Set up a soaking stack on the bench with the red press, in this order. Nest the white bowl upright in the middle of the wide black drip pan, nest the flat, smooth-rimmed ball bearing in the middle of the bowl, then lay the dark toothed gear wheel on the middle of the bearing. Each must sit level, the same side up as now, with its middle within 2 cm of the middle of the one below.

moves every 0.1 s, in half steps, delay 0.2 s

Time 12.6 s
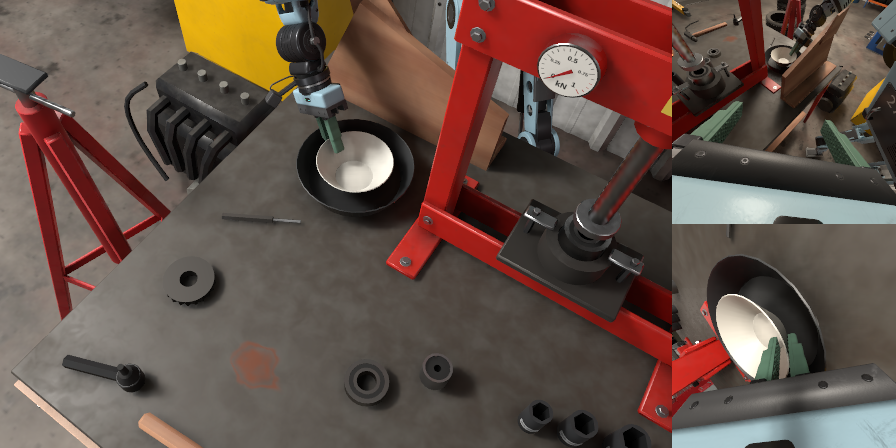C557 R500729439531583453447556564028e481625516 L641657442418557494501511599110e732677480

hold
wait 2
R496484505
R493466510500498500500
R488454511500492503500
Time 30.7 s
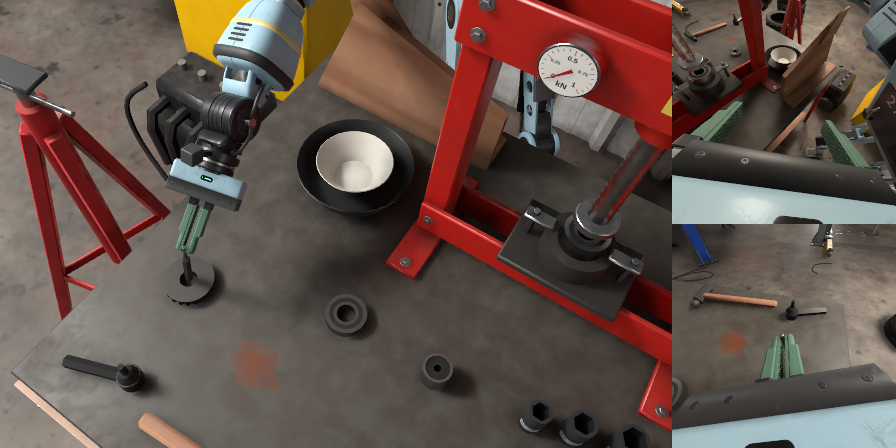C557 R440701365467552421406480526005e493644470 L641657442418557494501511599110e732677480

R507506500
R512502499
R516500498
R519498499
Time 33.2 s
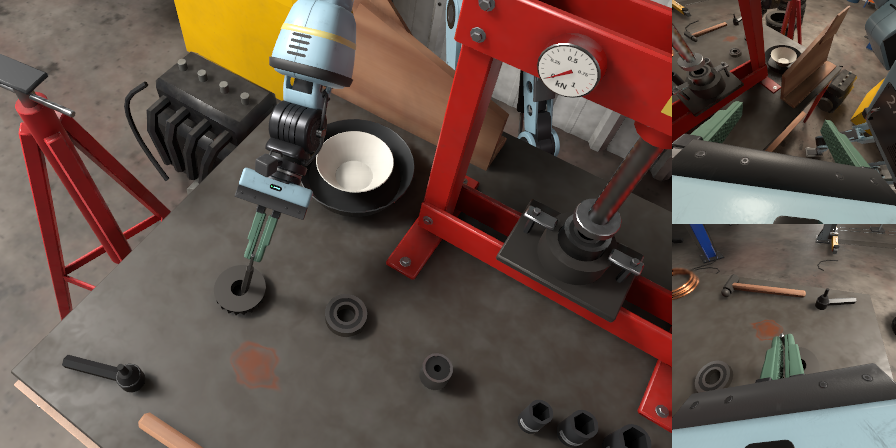C557 R468703362468553421405480525005e509625461 L641657442418557494501511599110e732677480

R520500497
R512500499
R507500500
hold
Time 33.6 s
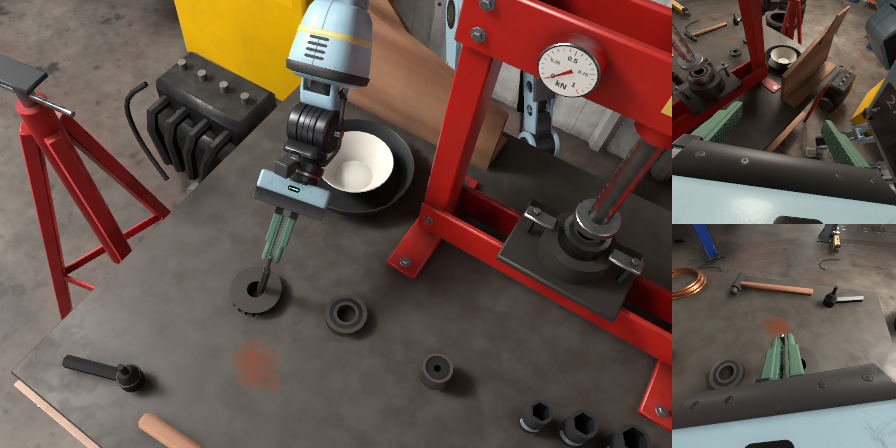C557 R473703362468553421405480525005e512623460 L641657442418557494501511599110e732677480

hold
hold
R498486501
R494470502
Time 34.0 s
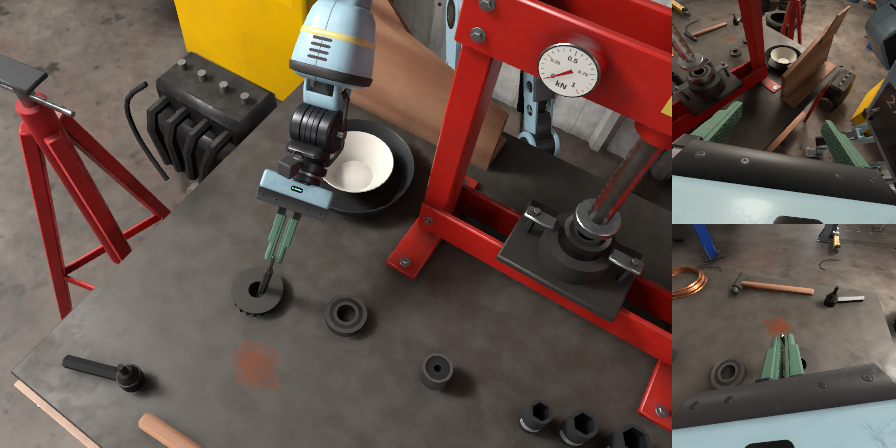C557 R474703362468553422405480525005e513623459 L641657442418557494501511599110e732677480

R489454506
R484446509
R485450516509494506500
R489466523518486511500
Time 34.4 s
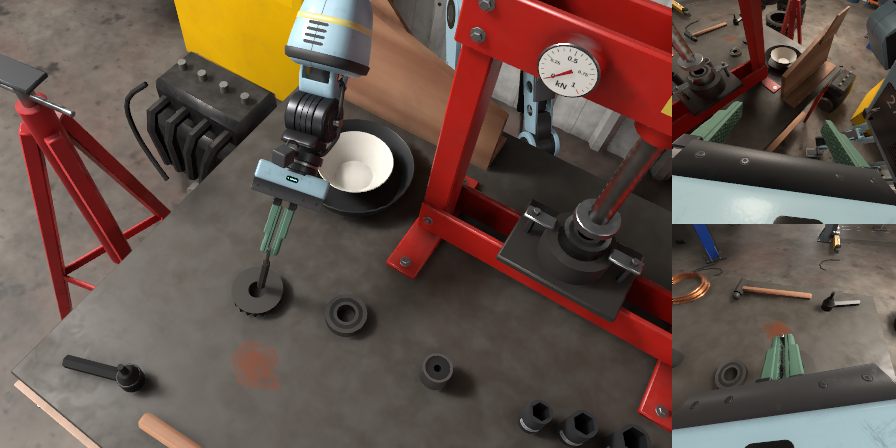C557 R472694363469553421405481525005e511618463 L641657442418557494501511599110e732677480

R496484525522480513500
R499500526525478514500
R501510524526478515500
R503516525526478515500
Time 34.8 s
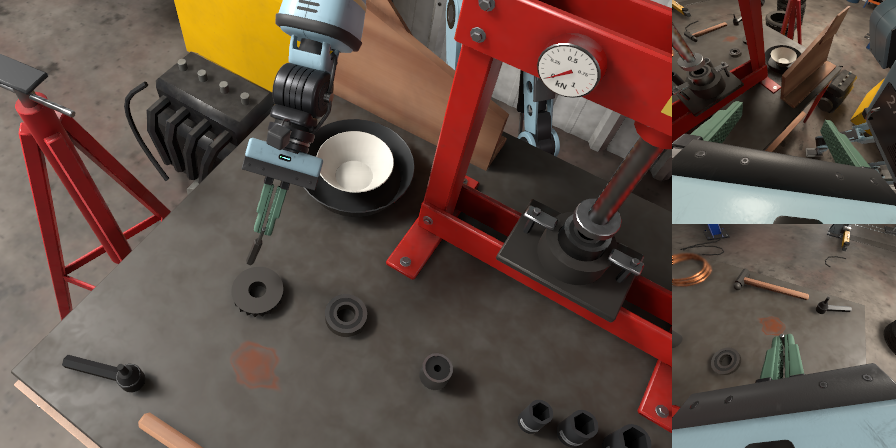C557 R471690368474563427405470508005e510613468 L641657442418557494501511599110e732677480

R505520526526478515500
R505522526526478515500
R505522524525478514500
R505522524525478514500
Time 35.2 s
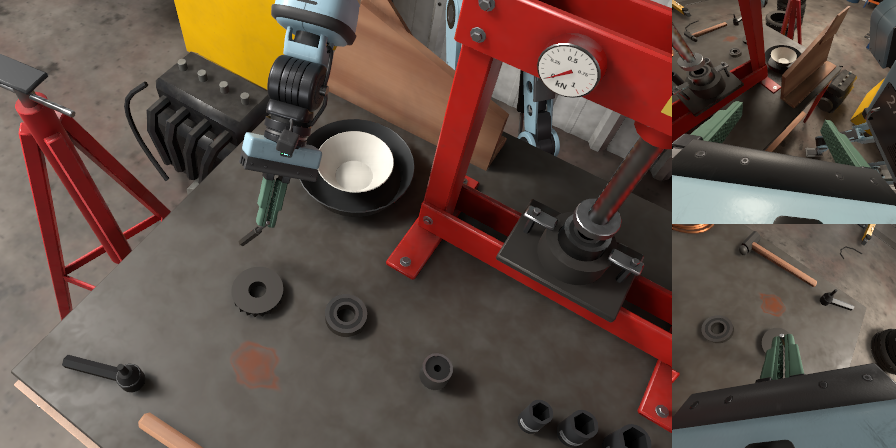C557 R471694374477574436410459486005e509612469 L641657442418557494501511599110e732677480

R506522525526478515500
R506520525526480515500
R505520524528478514500
R503520525528478514500
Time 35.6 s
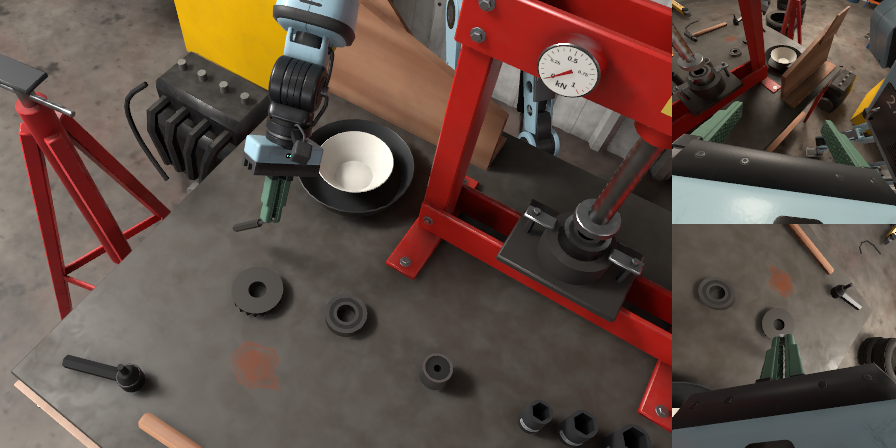C557 R472699379478582448419455464005e510612468 L641657442418557494501511599110e732677480

R503522525526478515500
R505522524526478515500
R505522524526478515500e501508492
R507520522526478515500e492510499
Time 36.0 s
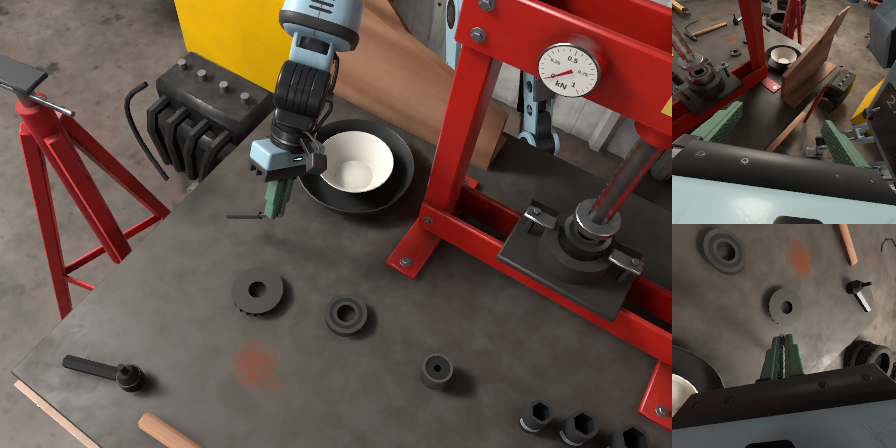C557 R473704385475590463434457439005e512613466 L641657442418557494501511599110e732677480

R506522525526478515500e489514498
R505522524528478514500e490516497
R505522524528478514500e492516496
R505520524525478514500e496512495
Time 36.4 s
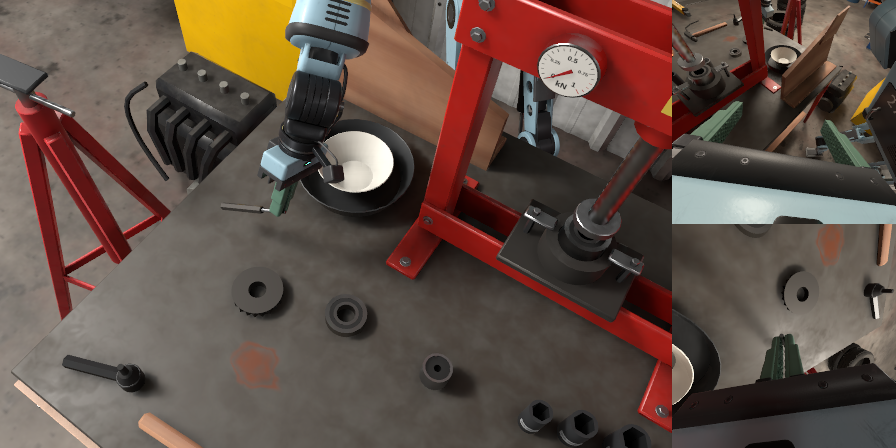C557 R474709390470592476448463423005e510616465 L641657442418557494501511599110e732677480

R506526525525480514500e498516491
R507526522526478515500e503516488
R504526519526478515500e502520486
R504530519526478515500e502524483
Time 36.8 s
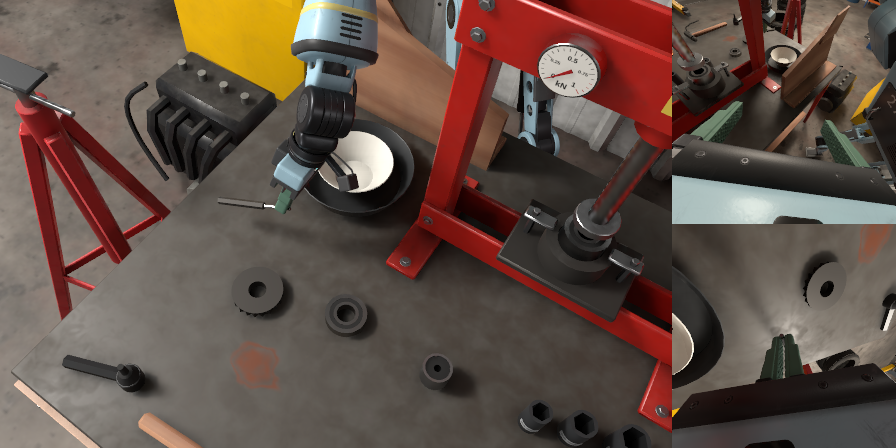C557 R475714395463592488465474410005e509620464 L641657442418557494501511599110e732677480

R501534519526478515500e504526482
R503536518526478515500e506528481
R502538516525480514500e504532482
R502540513521484512500e504534482
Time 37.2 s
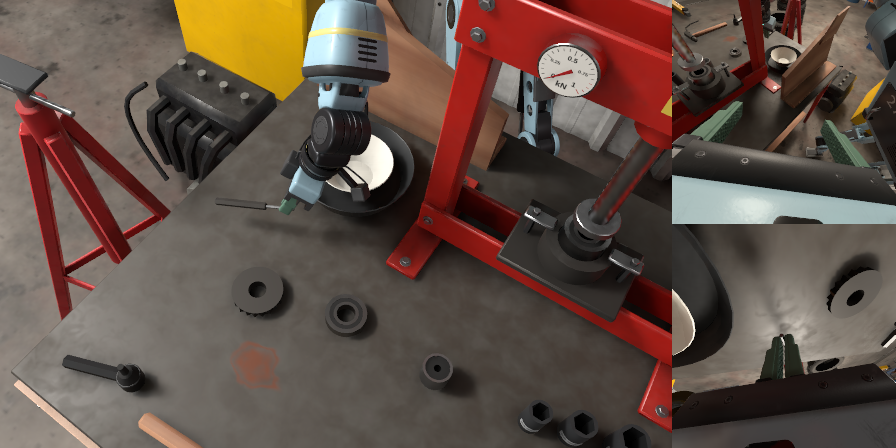C557 R476722399453588500485492402005e510625460 L641657442418557494501511599110e732677480

R502542509513490508500
R501542504
R501534502
R501524502
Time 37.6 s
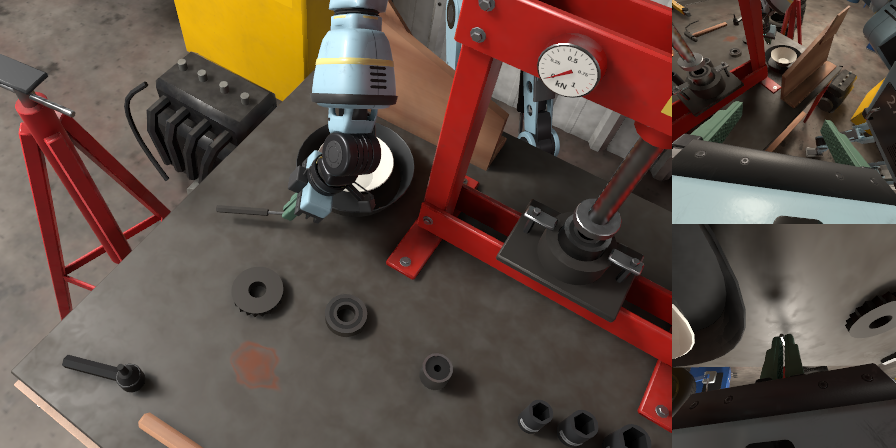C557 R476730401449586505491500400005e511632456 L641657442418557494501511599110e732677480

R500512500
hold
hold
hold
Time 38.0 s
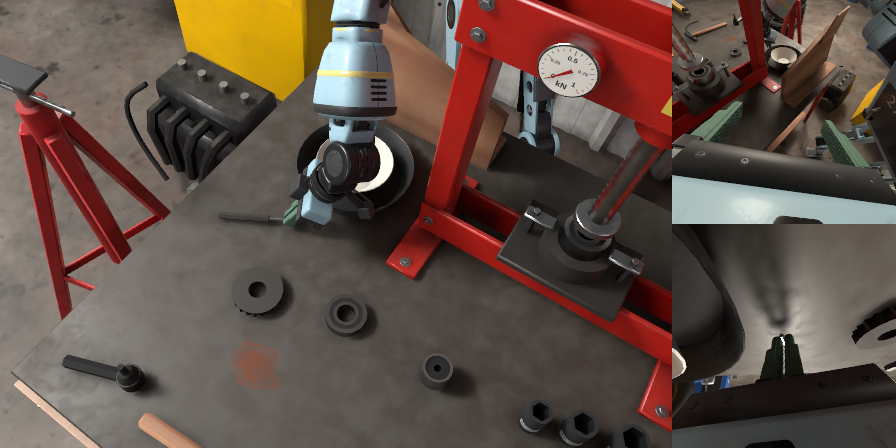C557 R476733401449586504491500400005e512634455 L641657442418557494501511599110e732677480

R500502500
R500506500
R500506500
R500506500
R500508500500498500500
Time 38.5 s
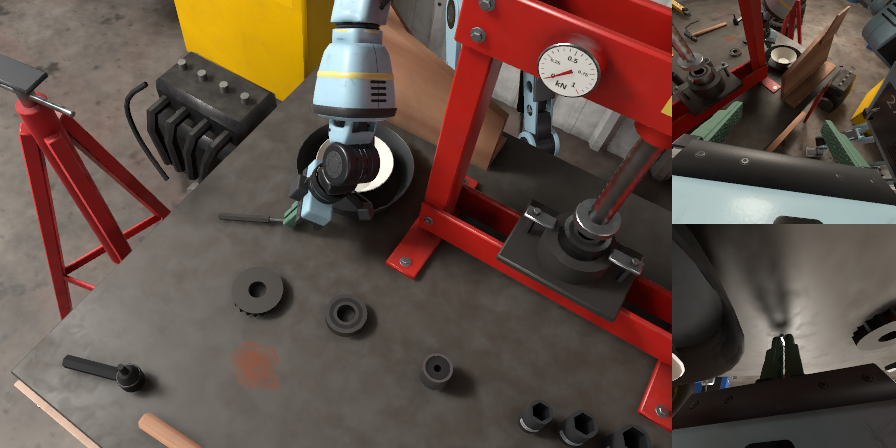C557 R476734401448586505491500400005e512635455 L641657442418557494501511599110e732677480

hold
R500506500
R500500500500500500500
hold
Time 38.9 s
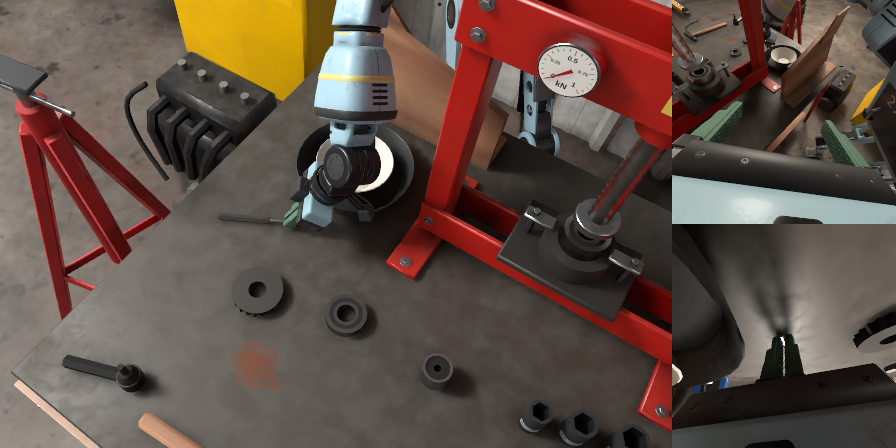C557 R476735401448585504491500400005e512635454 L641657442418557494501511599110e732677480

hold
hold
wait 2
R500500500500500500525
hold
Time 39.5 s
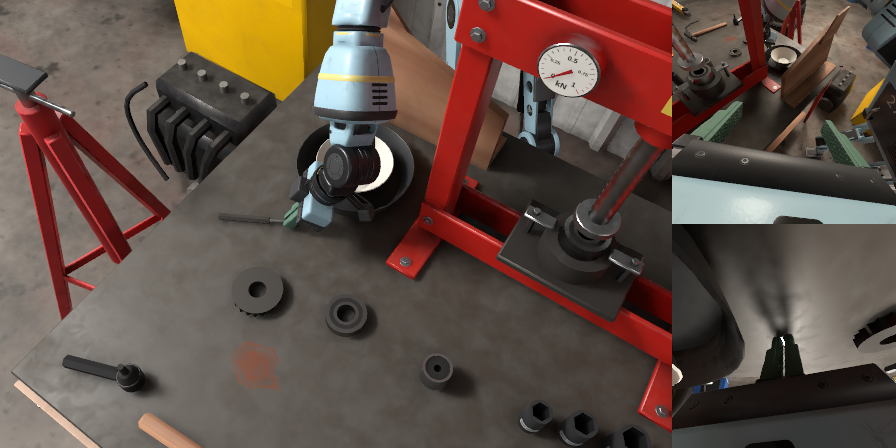C557 R476735401448585504491500400005e512635454 L641657442418557494501511599110e732677480

hold
hold
hold
hold
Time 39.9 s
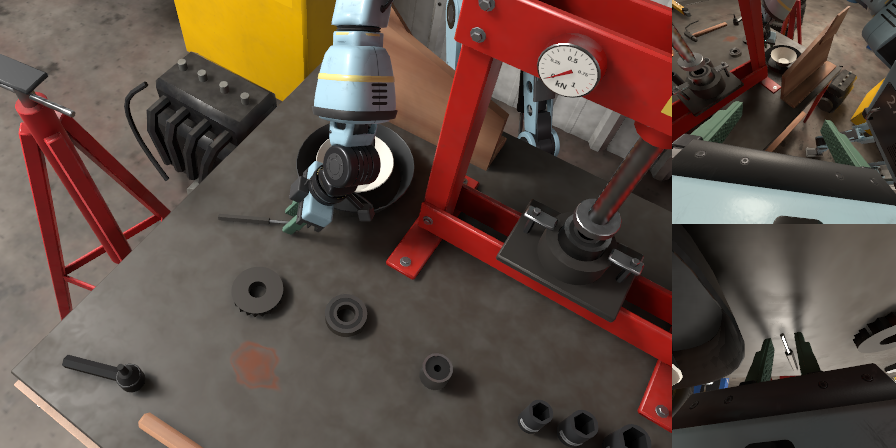C557 R476735401448585504491500400030e512635454 L641657442418557494501511599110e732677480

R506478498500500500540
R512454496499500498540
R514436489497504500540e488468521
R514432482493508500540e487474520
R513440473484514502532e495474516
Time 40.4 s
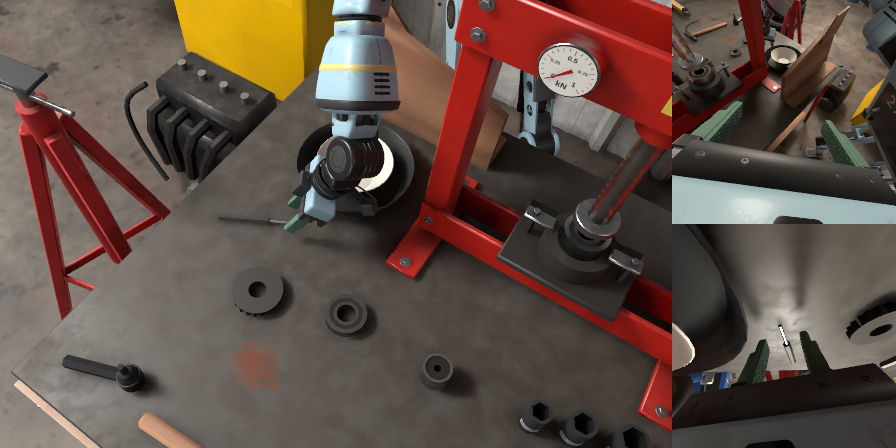C557 R478727400449586504490499400058e511630457 L641657442418557494501511599110e732677480

R509450468476520501500e503476508
R508464467473524500500
R504472465472526499500
R503480463473524497500
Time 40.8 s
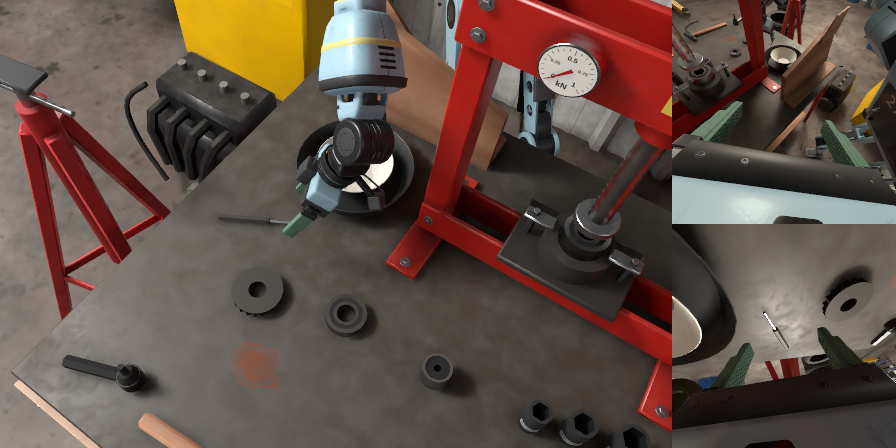C557 R481716393448586497477483404090e511626459 L641657442418557494501511599110e732677480

R501484462472524496500
R501488462472524496500
R501490462472524496500
R504492462472524493500
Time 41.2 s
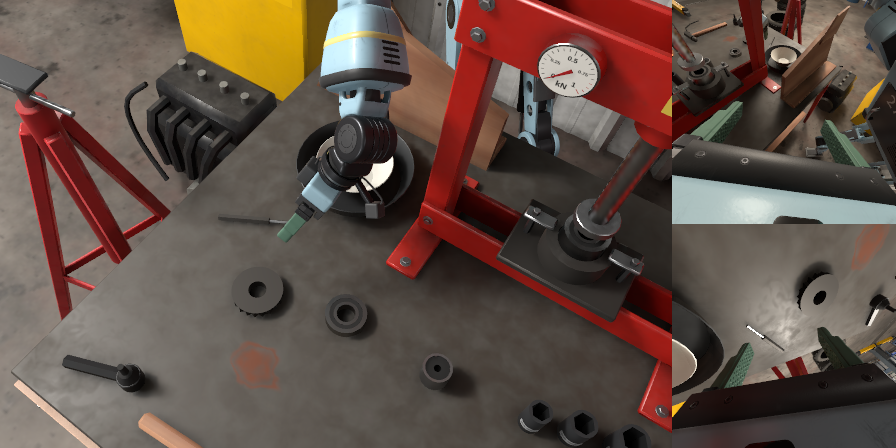C557 R481712385449586489459465416090e513626458 L641657442418557494501511599110e732677480

R507492465473524490500e492514499
R509492468473524490500e488514501
R509494471473524490500e497506500
R513494470474522489500e503502498
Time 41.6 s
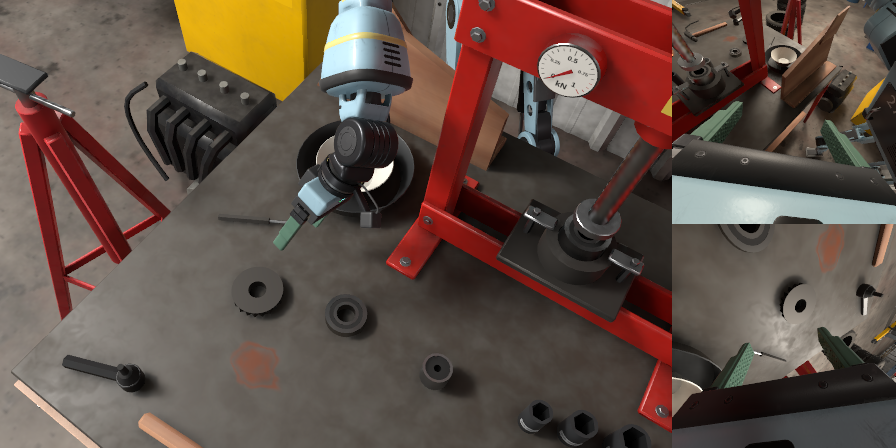C557 R482710378452586481443453433090e512628457 L641657442418557494501511599110e732677480

R517494472474522489500e503500498
R518494474475524486500
R519494476476524485500
R522496476476524485500
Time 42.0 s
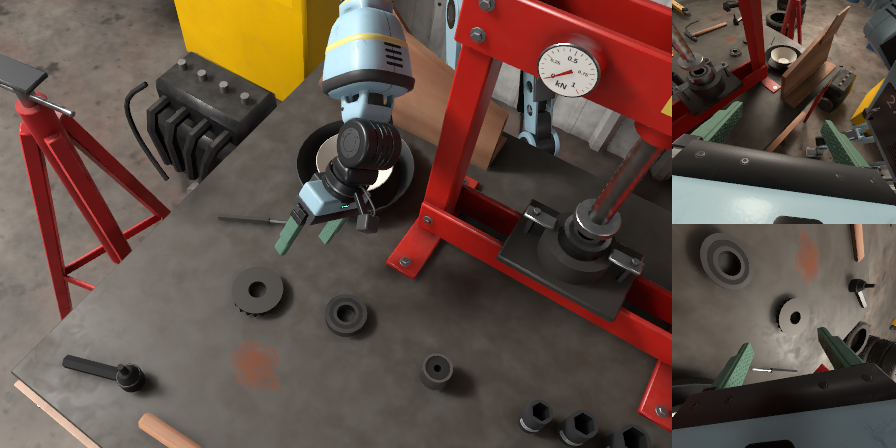C557 R486709372455585472428447455090e513628456 L641657442418557494501511599110e732677480

R523496478475524483500
R526496478477524482500
R527496480479524481500
R527498480480522480500
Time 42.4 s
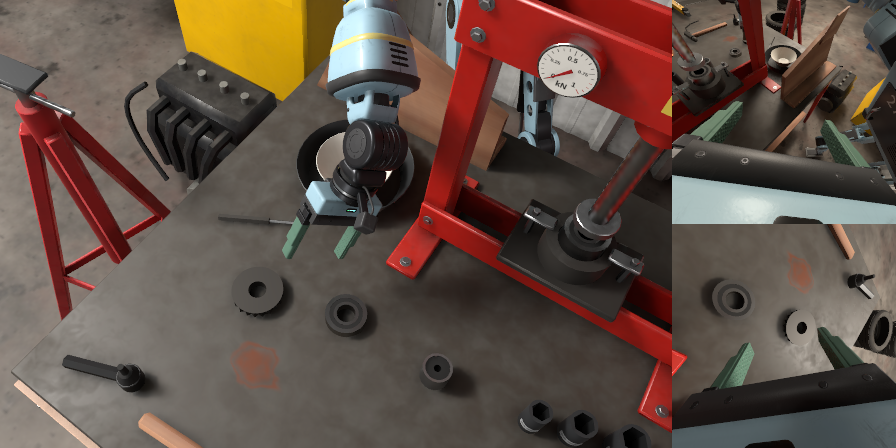C557 R491708367460585465415451478090e514628456 L641657442418557494501511599110e732677480

R529500481480524480500
R529500481482524479500
R529502481482524479500
R524506482483524478500
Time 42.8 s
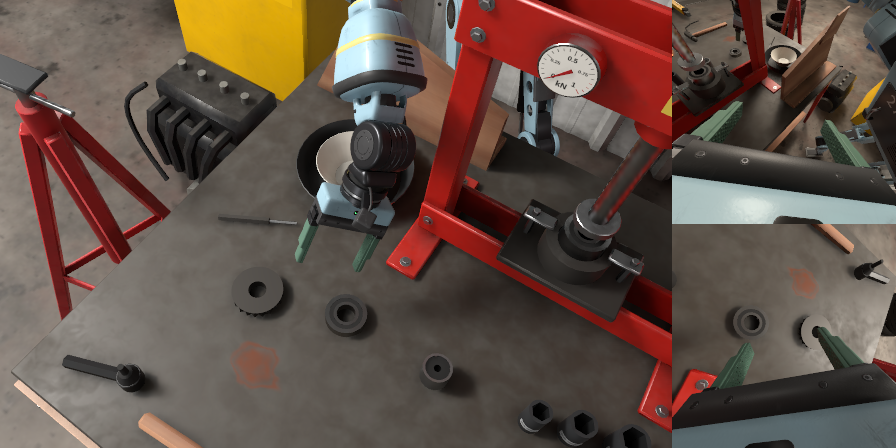C557 R497708363466585459407463500090e515628455 L641657442418557494501511599110e732677480

R522510483483522478500
R521512485484524475500
R518516484485524476500
R514520485488522477500
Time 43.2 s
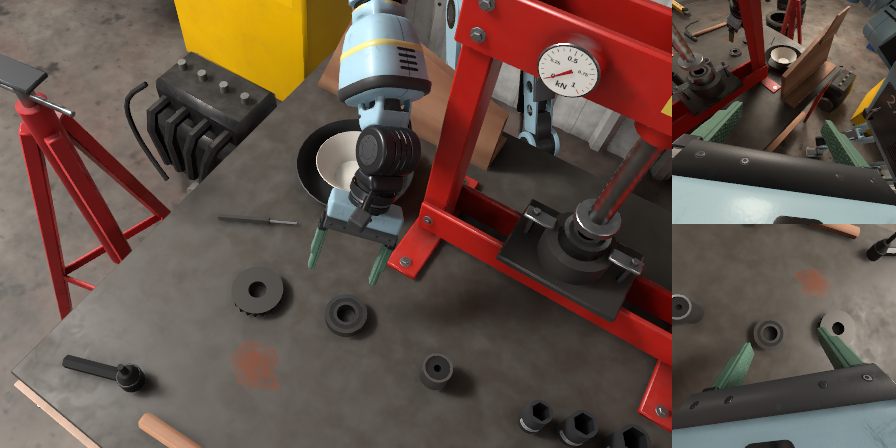C557 R502709359473585454404481521090e516629454 L641657442418557494501511599110e732677480

R510522487490518480500
R504524489491512484500
R501524492494508489500
R500516497
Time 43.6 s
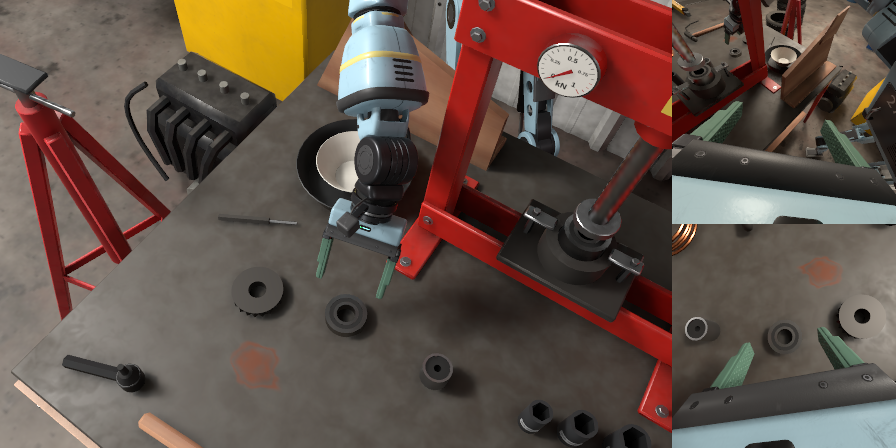C557 R504714356479584450406498535090e516633452 L641657442418557494501511599110e732677480

hold
R500500500
hold
R499504498
R497524492
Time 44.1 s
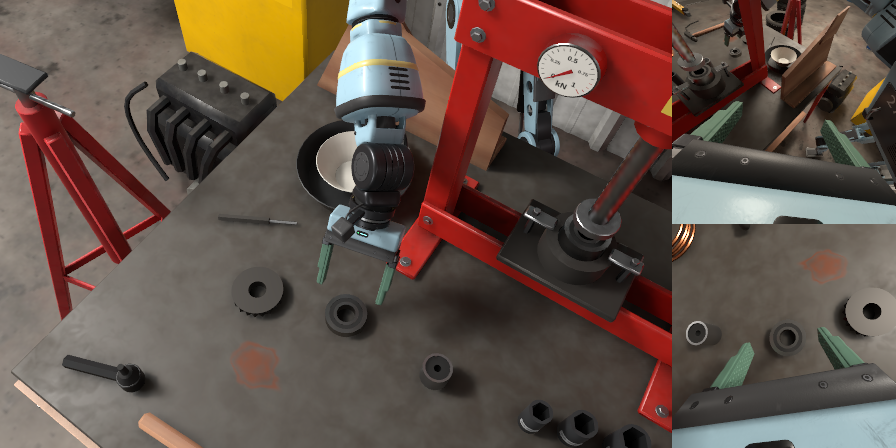C557 R504716356480584450407500537090e516635452 L641657442418557494501511599110e732677480

R496546488
R495554486
R495548486
R496540491
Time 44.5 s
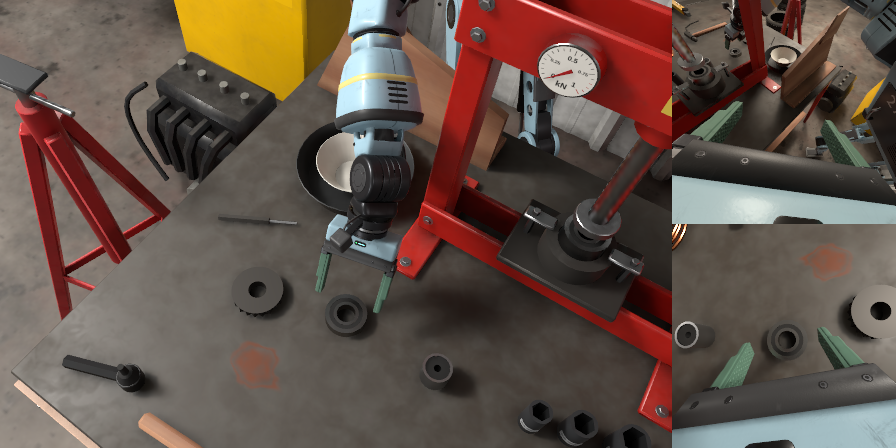C557 R503724354480584450407500537090e518642449 L641657442418557494501511599110e732677480

R497534492
R498526494
R499518496
R500508497
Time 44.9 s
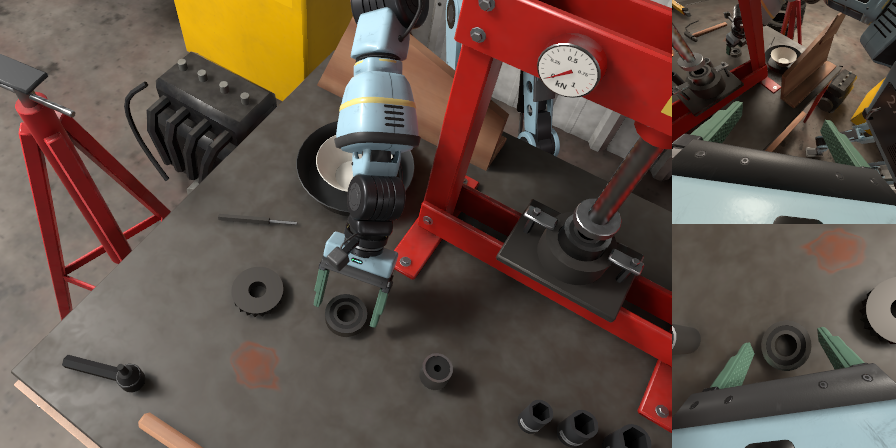C557 R502732352480584450407500537090e520649447 L641657442418557494501511599110e732677480

R499502498
hold
hold
R500500500500500500460
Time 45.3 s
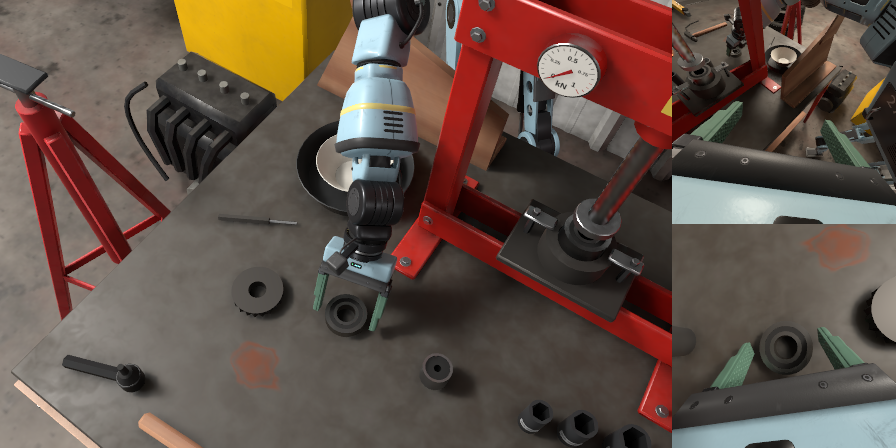C557 R502733351480584450407500537090e520650447 L641657442418557494501511599110e732677480

R500500500500500500460
R500500500500500500460
R500500500500500500460
R500500500500500500490
R500500500500500500490
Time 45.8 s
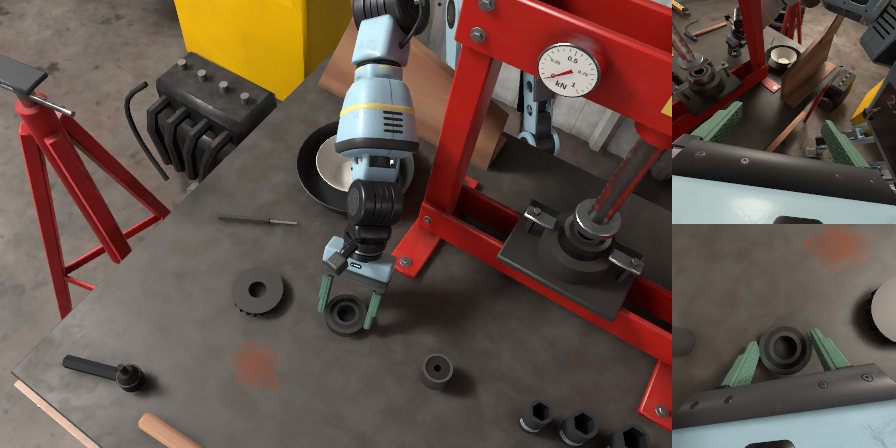C557 R502733351480584450407500537072e520650447 L641657442418557494501511599110e732677480

R500500500500500500490
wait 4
R501484502
R500466503
R498442507500504500500
R496428518500508500500
R494418539500516500500e477418532
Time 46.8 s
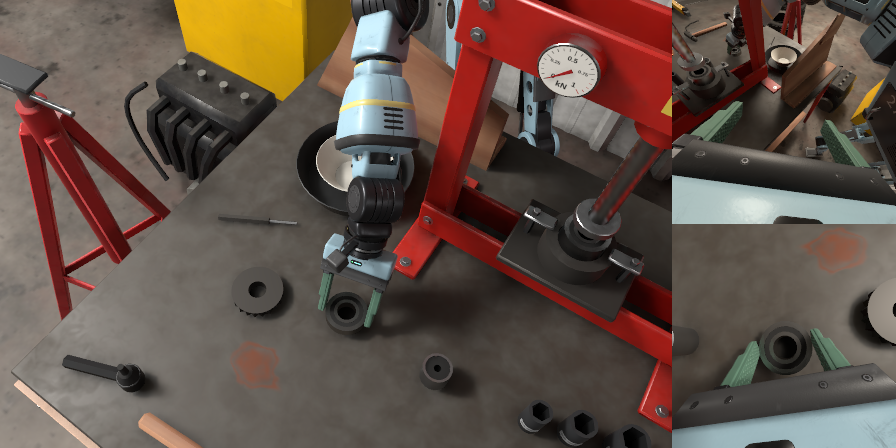C557 R502728352480584450407500537072e519645448 L641657441418557494501511599110e732677480

R488424564500524500500e471410544
R483446588500530500500e465420551
R481468601500532500500e455438561
R484486609500532500500e461448559
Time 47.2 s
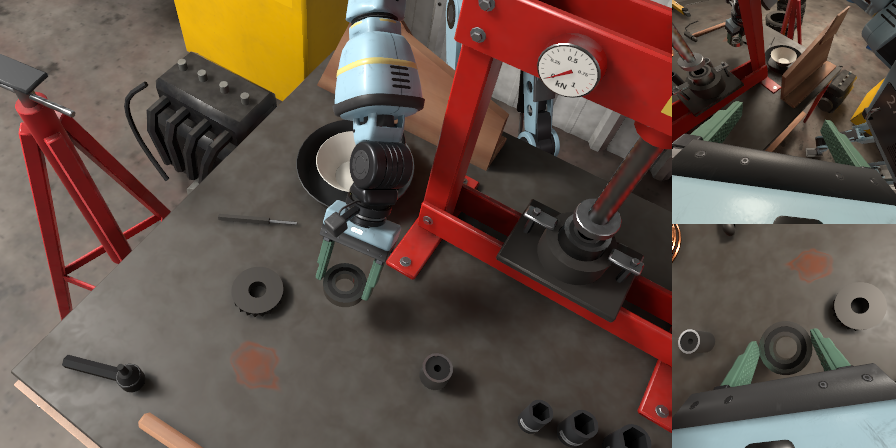C557 R500713362474584453413500549072e513627457 L641657442418557495501511599110e732677480

R491494612500532500500e471452554
R498498611503532500500e480458547
R506500612503532500500e486460545
R515500611501530502500e493464540
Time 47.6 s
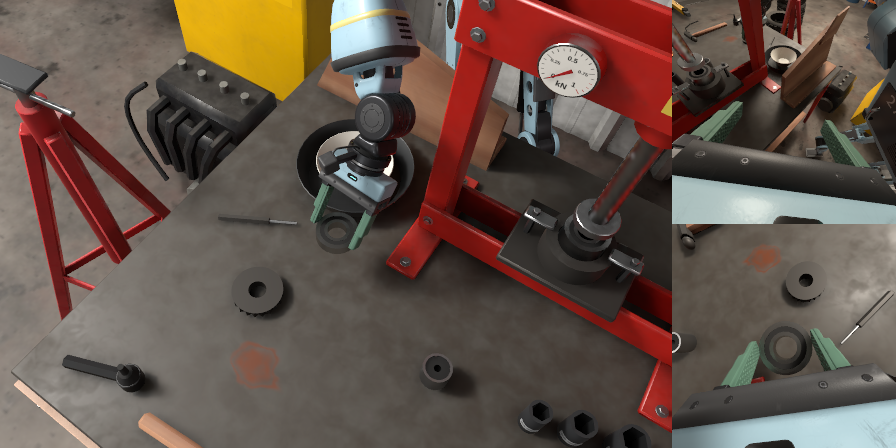C557 R498710385464584460427501568072e506616469 L641657442418557494501511599110e732677480

R522500611500530500500e496468535
R527506607500532500500e485484534
R529516603503530500500e475506526
R527534587503526500500
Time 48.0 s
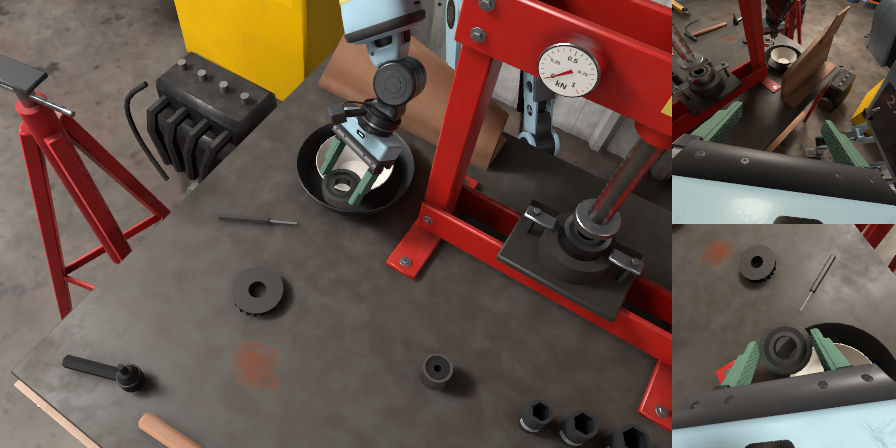C557 R502711411455584470446501584072e503610478 L641657442418557494501511599110e732677480

R523548568500524500500
R513556545500516500500
R508554524
R506546511
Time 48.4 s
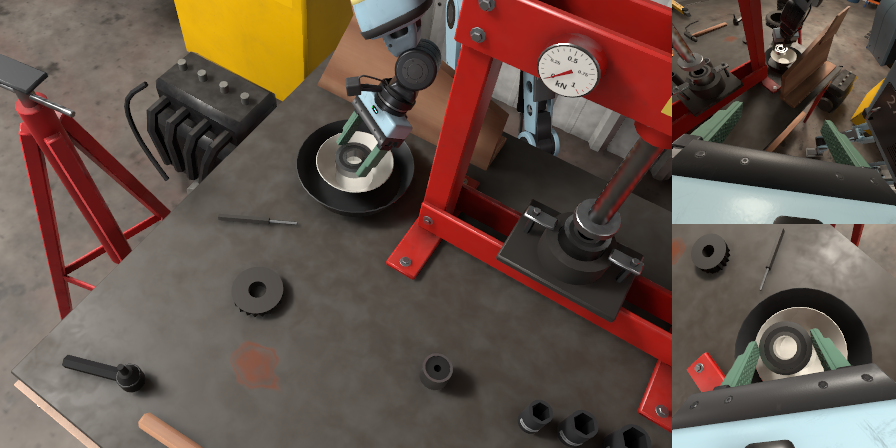C557 R506719426451584478460501592072e500615476 L641657442418557494501511599110e732677480

R502534506
R501516502
R501504502
hold
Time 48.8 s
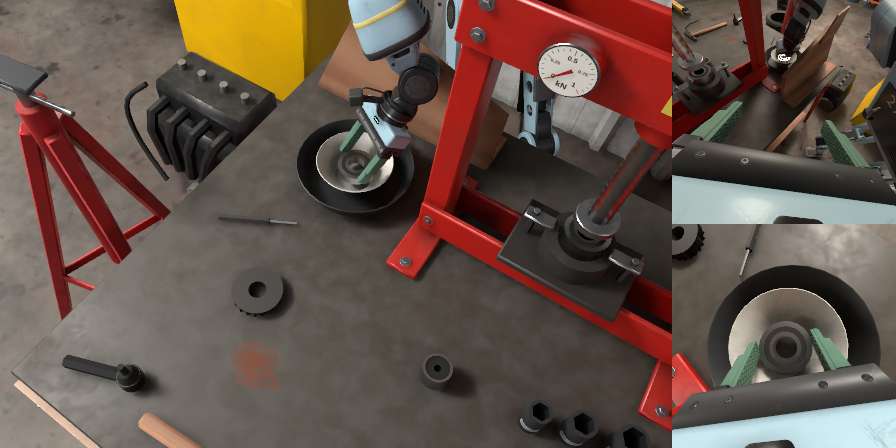C557 R507728428451584479461500592072e500621473 L641657442418557494501511599110e732677480

hold
hold
R499502498
R496506498502500499500
R496508498503500498500
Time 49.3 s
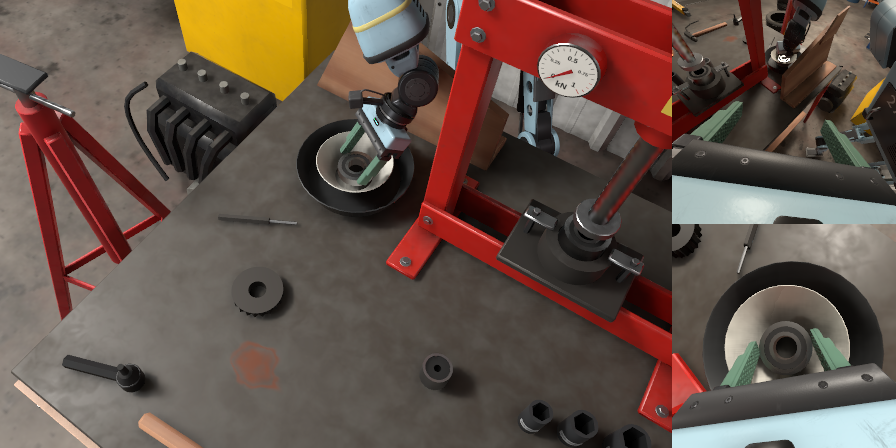C557 R507728428451584479461500592072e500621473 L641657442418557494501511599110e732677480

R497508500e504502495
R500506500502500499500e504500495
R501504502503500498500e502500499
R501502502
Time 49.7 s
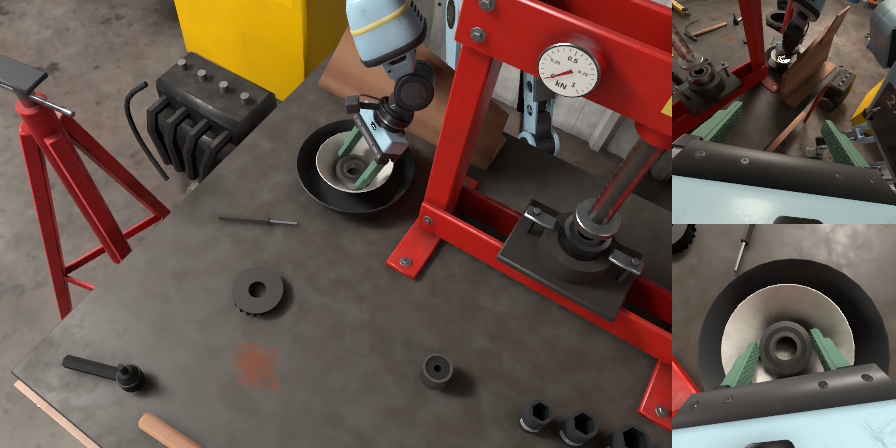C557 R506730427452586481461499592072e500622472 L641657442418557494501511599110e732677480

R500502500
R500504500
R500498500
hold
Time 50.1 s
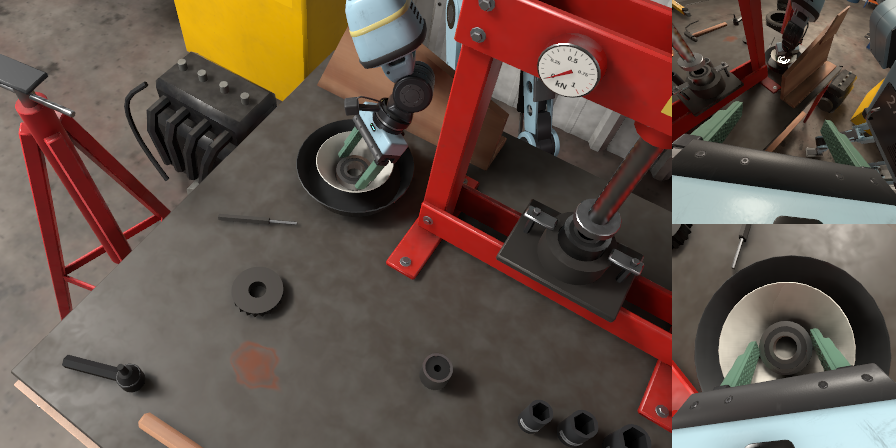C557 R506731428453586481461499592072e500622472 L641657442418557494501511599110e732677480

hold
hold
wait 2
R500500500500500500510
R500500500500500500504
